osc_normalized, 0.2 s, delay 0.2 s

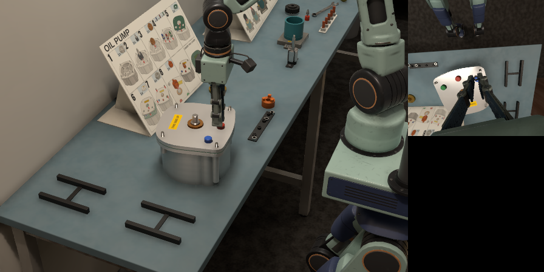R 394 88 215, -1 -1 -100, -19 98 -1, 12. Base. Camera -125 1283 1101, 34 -73 -59, -91 -42 -1

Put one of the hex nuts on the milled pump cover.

[-0.004, 0.006, -0.074, 0.001, -0.007, 0.015, 0.90, 0.000, 0.000, 0.000]
